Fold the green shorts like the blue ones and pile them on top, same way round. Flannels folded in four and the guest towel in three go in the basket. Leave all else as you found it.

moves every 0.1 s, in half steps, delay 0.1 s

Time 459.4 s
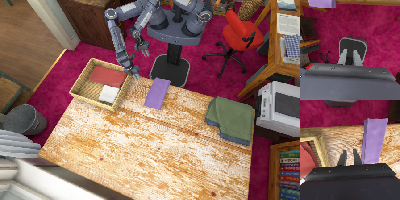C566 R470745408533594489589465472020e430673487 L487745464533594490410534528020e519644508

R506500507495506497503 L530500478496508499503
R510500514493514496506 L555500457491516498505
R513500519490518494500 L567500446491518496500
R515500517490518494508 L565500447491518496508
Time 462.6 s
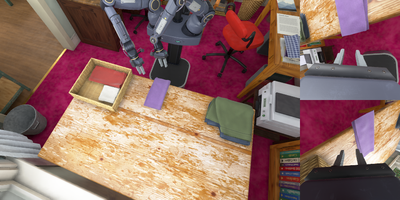C566 R478745418535583456568445452036e427653500 L523745434529585457430550552036e540626466

R513502509493512496500e527456485 L522502482491516496500
R520504514488520493500e538446478 L536504470486526495500
R528506520487522491500e560436460 L541506465484530494500
R528506520485524491500e577434444 L540508463482532494500
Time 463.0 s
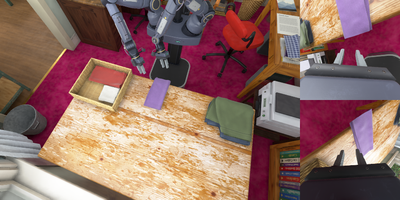C566 R480746420534580450563441449036e433643496 L526746431526582449437554556036e539626468

R530508521485524489500e576454442 L541512465482532494500
R523510519485526491500 L539512467482534494500
R525512518485526491500 L536514470482534492500
R527514518483526492500 L532516473482532492500
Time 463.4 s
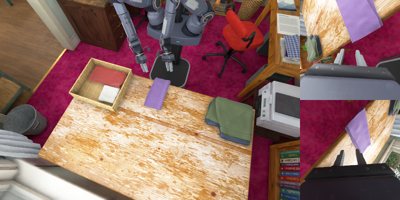C566 R485747424529571436548431446036e448634484 L535748423516574434454565561036e533629475

R529516517485526491500 L529518474482532494500
R530516513485526489500 L521520478484534494500
R532518511485526489500 L514520482482534494500
R531518509483524492500 L509520487482534494500
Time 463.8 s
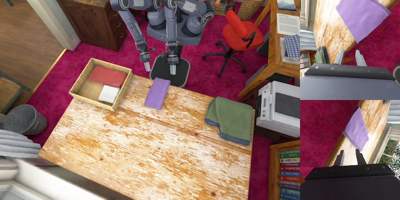C566 R491750427520562424533423446036e453641475 L540751417503564423473574561036e528637472

R530518505485524491500 L502520493482532494500
R531518500488522493500 L498520499484532494500e474560496
R532522498488520493500 L494522500484532494500e474566502
R534526496488520493500 L492524502484530494500e477570506
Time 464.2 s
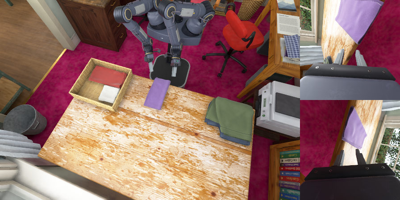C566 R497754428510553416518416449036e455655466 L541755415486555417491582556036e523650468

R533528494488520493500 L490526501482530494500e479572505
R533528494488520493500 L488526501484530496500e482570509
R535532493488520493500 L486528503484530496500e485572508
R537532491488518493500 L481530505484530494500e489572513
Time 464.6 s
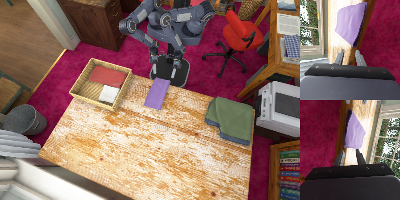C566 R504759427500545411506411455036e460672459 L539760415470546416506589546036e518666470

R538534486488518493500 L479532505484530494500
R532532488490516494500e527566493 L479528507486526495500
L489514505491514498500
R504506501 L497504503
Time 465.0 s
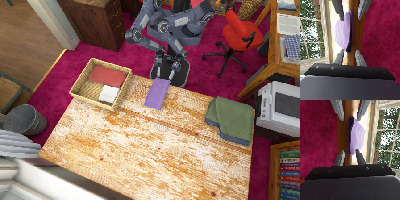C566 R511766424490538408496408462036e468689456 L534766416454538420518592534036e516681472

R500502502500500500500
hold
R500502498 L500502498
R498502492 L498504492
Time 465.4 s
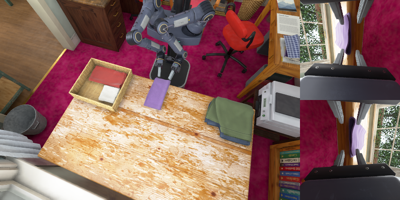C566 R511767424489538408496407462036e468690456 L534767416453537420519593532036e516683473

R495504487 L495506489
R495504487 L495506487
R495504487 L495504487
R495502487 L497502486
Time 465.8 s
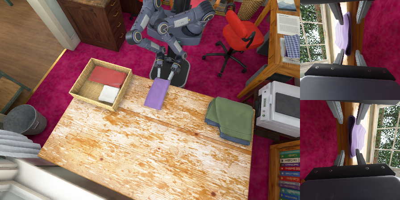C566 R510767421489538408496407462036e467689456 L532768414453537420519593532036e517683471

R494502485 L496502484
R496502484 L494502485
R496500484 L494502485
R496500484 L496500484e498490500
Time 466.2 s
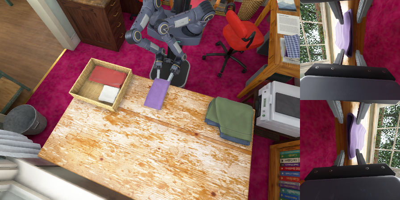C566 R509768418489538408496407462036e467688456 L531768411453537420519593532036e517682470

R496500484 L496500484
R497500488 L497500488
R498500492 L498500492
hold
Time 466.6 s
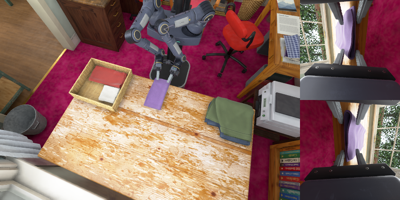C566 R508767415489538408496407462036e466686456 L530767407453537420519593532036e517682470

hold
R500502502498502500497 L500502502500500500496
hold
R502500501500500500500
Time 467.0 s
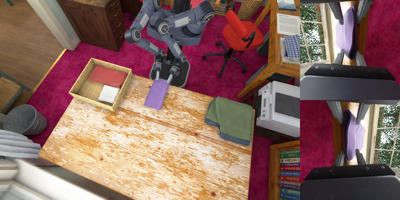C566 R508767414489537408495407463036e467686456 L530767407453537420519593532036e517681469

L502500500
hold
hold
R500502500500500500494 L500502502500500500494
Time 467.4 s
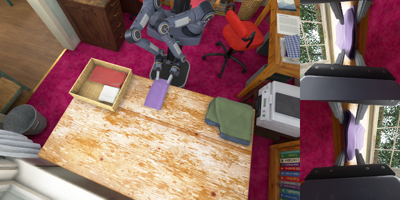C566 R508767414489537408495407463033e467686456 L530767407453537420519593532032e517681469

hold
R500500502 L500500502
R500500502500500500495 L502500501500500500494
hold
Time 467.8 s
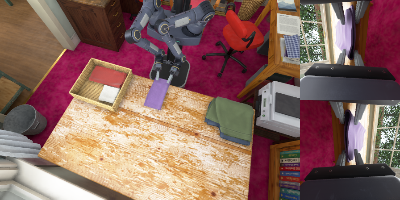C566 R508767414489538408495407463027e466686456 L530767407453538420519593532026e517681469

R500500502 L502500501
hold
R502500501500500500493 L500500502500500500495
hold
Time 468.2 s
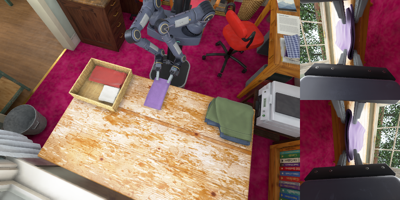C566 R508767415489538408495407463015e466686456 L530767407453538420519593532015e517681469

R501500504 L503500503
R501500504498500500493e491502504 L503500503500500500493
R500502502498500500493e495504503 L502502501500500500493
hold
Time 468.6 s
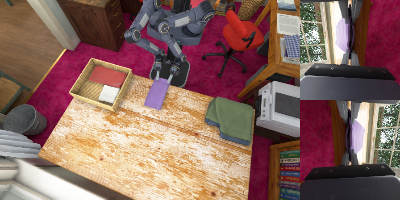C566 R508767415489537408495407463007e466686456 L530767407453538420519593532007e517680470

hold
hold
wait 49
R498494500504494501500 L501494504502494500500
R496486499506490500500 L500486506506490499500
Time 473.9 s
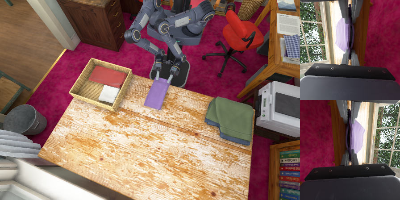C566 R508767415489537408495407463007e466686456 L530767407453538420519593532007e517681469

R495480497508488498500 L498480509506488499500
R495478497508488498500 L498478507506488499500
R493476498508488498500 L498476507508488498500e500446516
R493476496508488498500 L497474505508488498500
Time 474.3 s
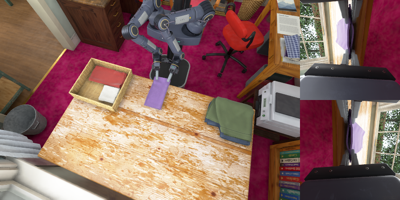C566 R506763414497542409498409458007e462677458 L530763408460541418517591537007e517672471

R490472494510488499500 L495472505510488499500
R490470494512488499500 L493470504514488499500
R491468496514490499500e478426528 L493468504514488499500
R489466497516490498500 L493466504514490497500
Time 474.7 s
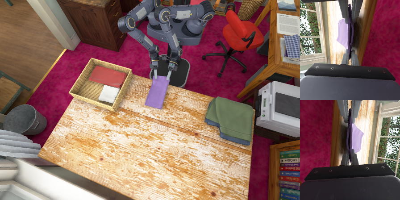C566 R505757413505548413501413452007e458664461 L528757409467548419515588546007e518659474

R488462495516490498500 L491464504516490498500
R491464496516492498500 L493464504516492498500e530424513
R491464496518496498500 L494464501518496498500
R493464498520500499500 L494464501520498497500e553418489
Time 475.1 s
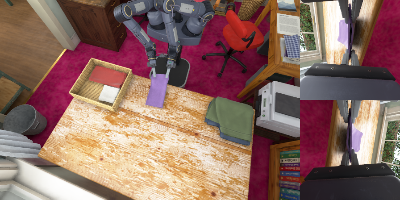C566 R502749412512558419503419442007e456649468 L526749410473557423513582556007e523643476

R493466498520500499500 L496466499520498499500e567418471
R493466498520500499500 L496466499520500499500e571424472
R491464498520500499500 L493464498520500497500e574430475
R493464498518500499500 L496464499520500497500e570438484
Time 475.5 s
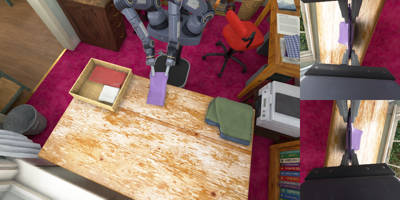C566 R500742411513569429502428431007e460634474 L524741409475569432513572568007e536627472

R493464498520500499500 L496464499520500499500e566446492
R494464500520500499500 L495464497520500499500e556454500
R494462500520500499500 L495464497520500499500e546462509
R494464500520502499500 L495464497520500497500e534468518
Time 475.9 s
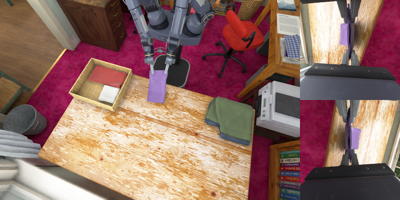C566 R499733410514578440502439421007e468621480 L523733409476578443514561578007e549616470

R494464501520502499500 L495464497520500497500
R492464502520500499500 L494464500520500499500
R492462502518502499500 L494464500518502498500
R492464502516504500500 L494464500516502498500e492492535
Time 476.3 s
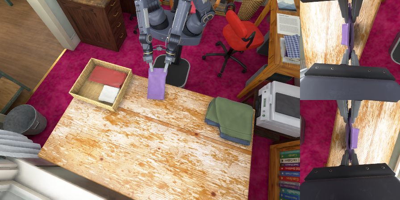C566 R498725410515586452500451413007e483612484 L521725408477586455515549586007e554610474

R490464502516504498500 L493464498514504499500e488496534
R490464502516506498500 L491464498514504499500e492498525
R490466502514506499500 L492466500514504497500
R493464504515504500500 L494464500516504496500
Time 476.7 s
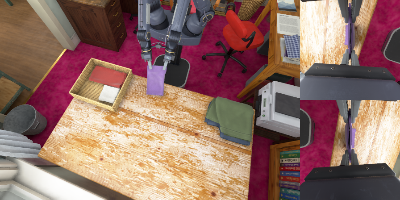C566 R496717410516591461497461408007e493608487 L519717408476591466518539590007e553609480

R491464504516504498500e526494506 L494464500516506498500
R490464502516506498500e521496503 L493464498516506498500e493504506
R492466502516506498500e513498501 L493464498514504497500
R491466504514504499500e508500500 L492466500514504497500
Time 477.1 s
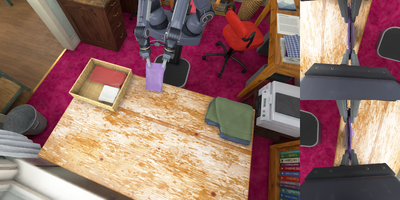C566 R494709410516594471493472404007e498607489 L518709407477595477522528593007e552609481

R491464504514504499500 L492464500514504499500
R493464504516504498500 L493464498516504498500
R493464504516506498500 L493464498516506498500
R491468504514506499500 L491468498514506497500
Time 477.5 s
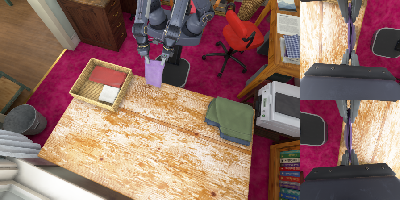C566 R492701411516597481490483402007e499607489 L515701407478597488525518595007e552610480

R495480503 L496480501508502498500
R499494502504500501500
hold
R500502502
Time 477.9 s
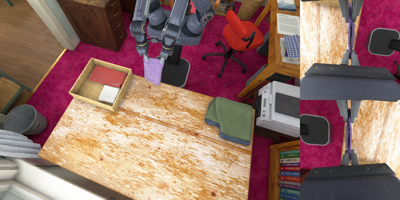C566 R491697411517598488487490401007e499608488 L514697406479598495528511595007e552610478

hold
hold
hold
hold
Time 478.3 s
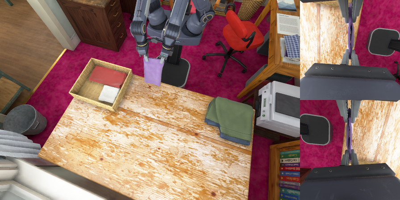C566 R491697411516598488487490401007e499608488 L514697406479598495528511595007e552610478

hold
hold
hold
hold
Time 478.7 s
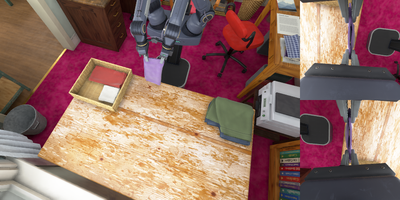C566 R491697411516598488487490401007e499608488 L514697406479598495528511595007e552610478

hold
hold
hold
hold
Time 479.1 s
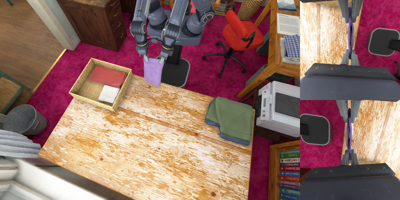C566 R491697411516598488487490401007e499608488 L514697406479598494528511595007e552610478

hold
hold
hold
hold
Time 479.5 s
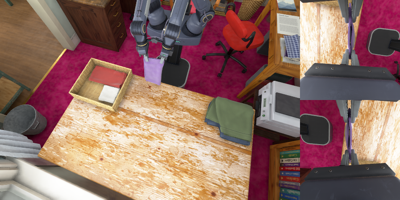C566 R491697411516598488487490401007e499608488 L514697406479598494528511595007e552610478

hold
hold
hold
hold
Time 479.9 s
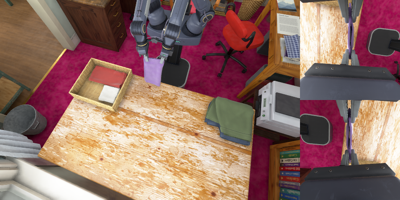C566 R491697411516598488487490401007e499608488 L514697406479598494528511595007e552610478

hold
hold
hold
hold
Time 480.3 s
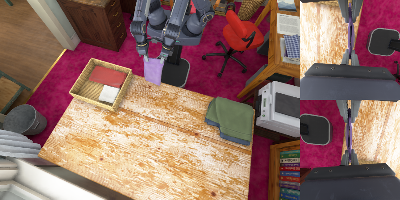C566 R491697411516598488487490401007e499608488 L514697406479598494528511595007e552610478

hold
hold
hold
hold
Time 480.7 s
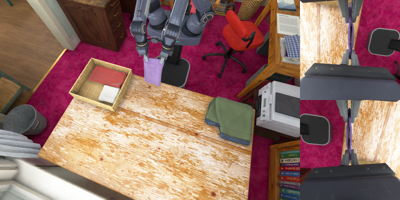C566 R491697411516598488487490401007e499608488 L514697406479598494528511595007e552610478

hold
hold
hold
hold
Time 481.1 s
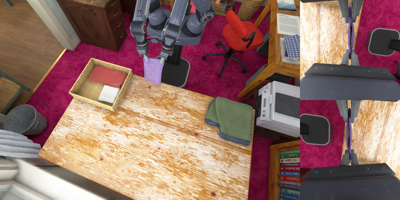C566 R491697411516598488487490401007e499608488 L514697406479598494528511595007e552610478

hold
hold
hold
hold
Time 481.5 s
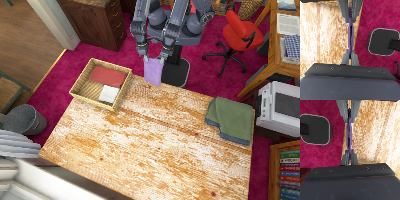C566 R491697411516598488487490401007e499608488 L514697406479598494528511595007e552610478

hold
hold
hold
hold
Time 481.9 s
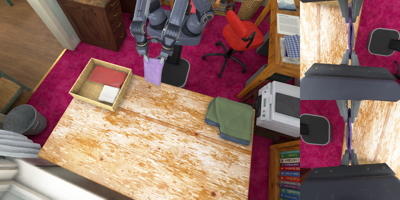C566 R491697411516598488487490401007e499608488 L514697406479598494528511595007e552610478

hold
R495484505500504500500 L496482501502504500500
R491466506500506500500 L492466500502508500500e496502501
R488456509500508500500 L490458501502508500500e489504507
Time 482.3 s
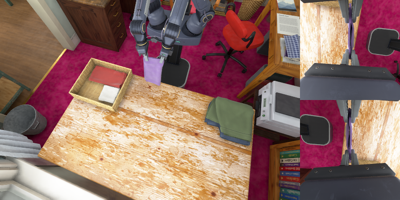C566 R490694411516598487486490402007e499607488 L513694406479598496529511595007e552610478

R488458509502508500500 L488460503502508500500
R488460509502508500500 L488460501502508500500
R488460509502506500500 L490460501502506500500
R486460510502506500500 L488460503502506500500
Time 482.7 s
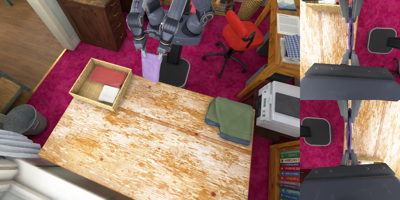C566 R488685413516598487480490402007e498605492 L510685406479598498535509593007e551611478

R484464510502506500500 L486462503501506498500
R484464510502506500500 L486462503501506498500
R484466510502506500500e500496506 L487466505502506500500
R489478507 L493478506
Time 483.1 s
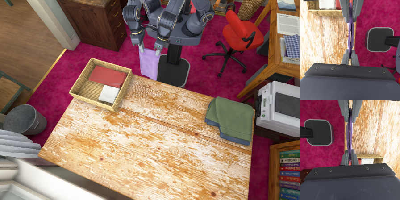C566 R484677414517598487476492403007e496603495 L507677406480598500539508592007e551611478

R497492505
hold
hold
hold
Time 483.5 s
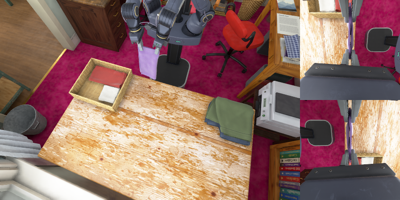C566 R484675415517598488475492403007e496603496 L506675407479598501540507591007e551611477

hold
hold
hold
B500499500
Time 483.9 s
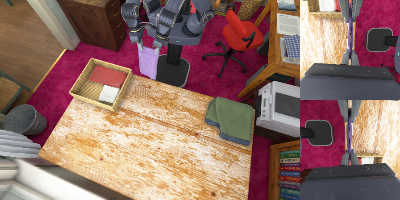C566 R483675415517598488475492403007e496603496 L506675407479598501540507591007e551611477

B502495500
L502502501 B504488500
B507479500
B510470500
